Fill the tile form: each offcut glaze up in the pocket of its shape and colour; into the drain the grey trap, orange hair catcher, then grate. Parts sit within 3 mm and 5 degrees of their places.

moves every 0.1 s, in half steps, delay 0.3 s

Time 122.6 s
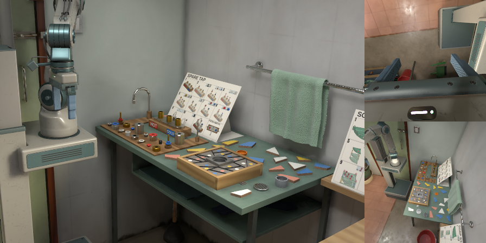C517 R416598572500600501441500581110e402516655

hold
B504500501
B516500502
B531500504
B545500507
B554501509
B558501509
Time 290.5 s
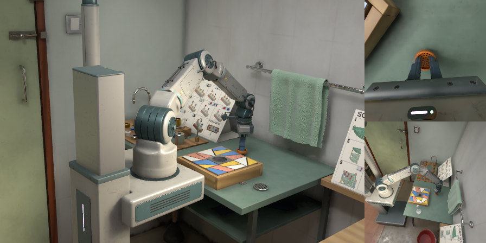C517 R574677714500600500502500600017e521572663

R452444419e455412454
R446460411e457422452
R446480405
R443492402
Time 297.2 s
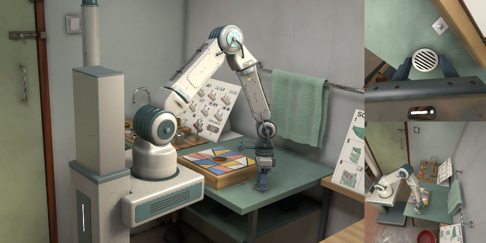C517 R582681627500600500502500600062e541545625

hold
R500500500500500500497
hold
R500498500500500500497
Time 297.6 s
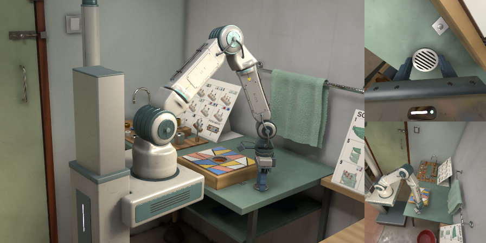C517 R582681628500600500502500600057e541545625

R500486500500502500497
R499472501500500500497
R488456510500488500497
R477444522500474500497
R463432534500460500497
R453430546500448500497
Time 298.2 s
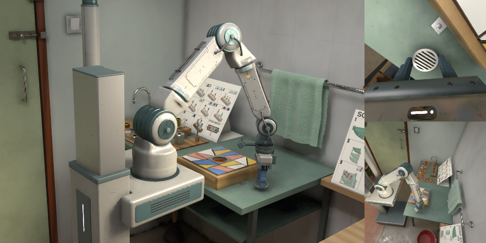C517 R582677628500600500501500600057e539543625

R442450558500436500497
R434476564500428500497
R431492567500424500497
R430496568500422500500
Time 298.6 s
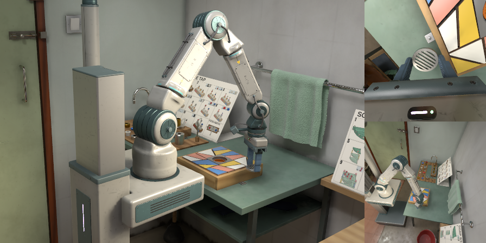C517 R573663636500600500469500595057e527533623

R430502568499422501497
R432506565499426501497
R441508559501436501497
R451508548501448501497
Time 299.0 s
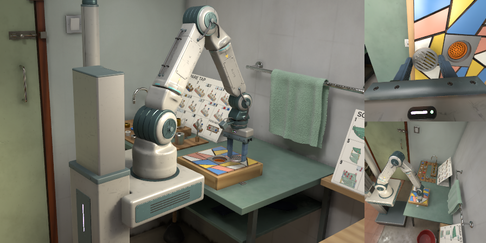C517 R558661650501600500423501564057e519529623

R470514530501466501497
R484518515500482500497
R493514505500494500497
R497504500500498500497
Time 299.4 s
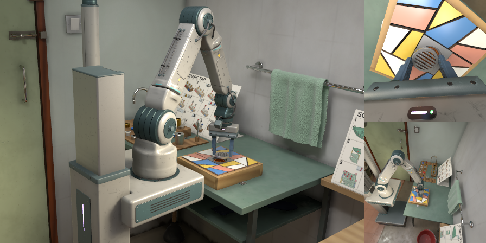C517 R546663661500600500403500524057e515530626

R500498500501500501497
R501498501500502500497
R501500501500502500500
R500500500500500500497
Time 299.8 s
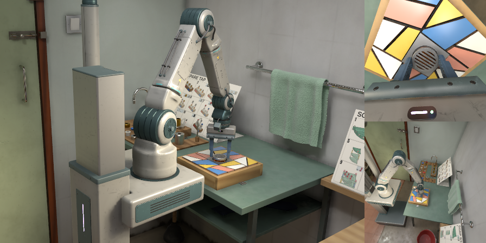C517 R545665662500600500402500519057e516531629

R501500499500500500497
hold
R500500500500500500497
R500502500500500500497
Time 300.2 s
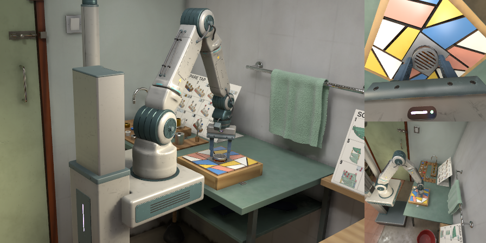C517 R545665662500600500402500520057e516531628

R499506499500500500497
R500508500500500500497
R500508500500500500497
R500506500500500500497
R499506499500500500497
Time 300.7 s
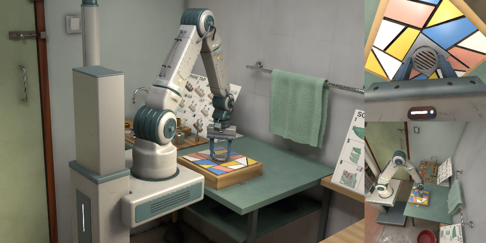C517 R545666662500600500402500520057e517531629

R500504500500500500497
R501500499500500500497
R501498499500500500497
hold
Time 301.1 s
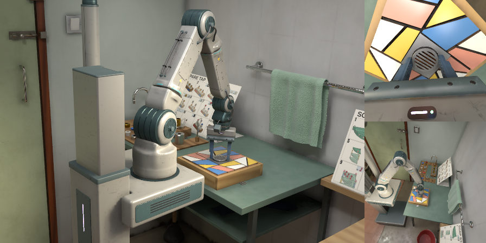C517 R545668662500600500402500520057e517532630

R500500500
R500500500500500500508
hold
hold
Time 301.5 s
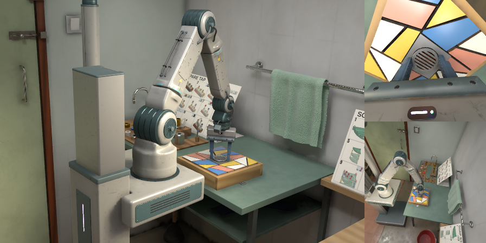C517 R545668662500600500402500520057e517532630

hold
R500494500
R500482500
R499464499
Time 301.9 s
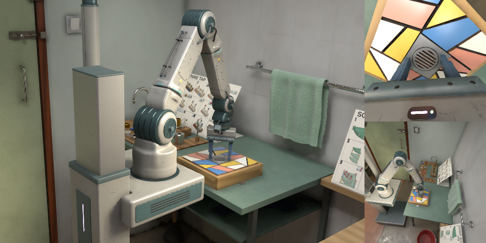C517 R545668662500600500402500520065e517532630

R498444496e467468470
R497420489500500500540
R495402479500500500540
R493394464500500500537
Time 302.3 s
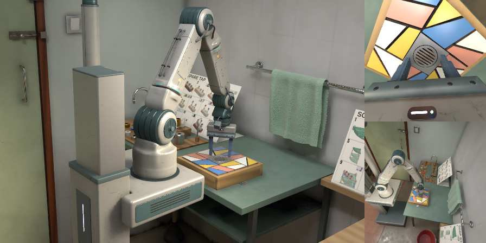C517 R545662662500600500402500520065e516530627

R491394451
R489400444
R486408441
R486424444
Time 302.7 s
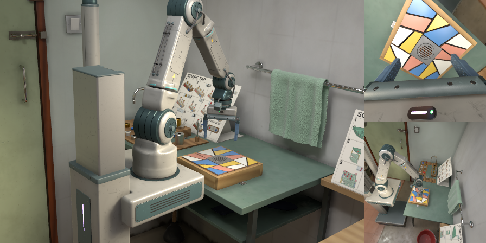C517 R544642656500600500402500520110e505520613

R489444452
R494466468
R498486487
hold
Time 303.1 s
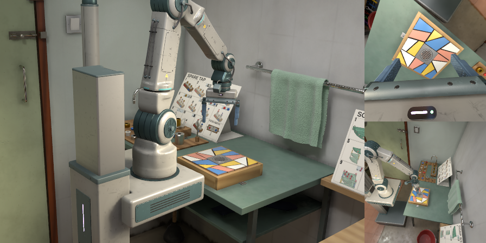C517 R541623644500600500402500520110e494514594

hold
R500500500
hold
hold
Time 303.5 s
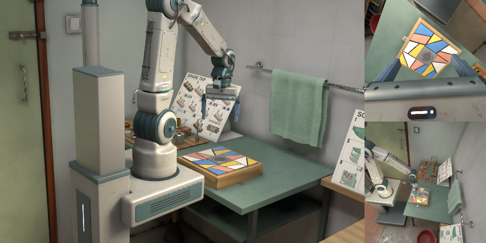C517 R541620641500600500402500520110e490513588

hold
hold
hold
hold
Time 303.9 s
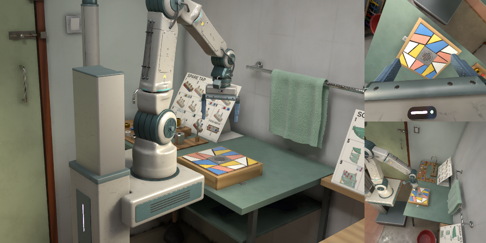C517 R541620641500600500402500520110e490513588

hold
hold
hold
hold
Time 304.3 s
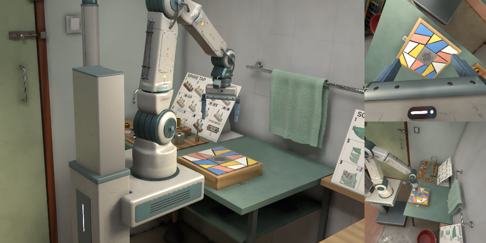C517 R541620641500600500402500520110e490513588

done
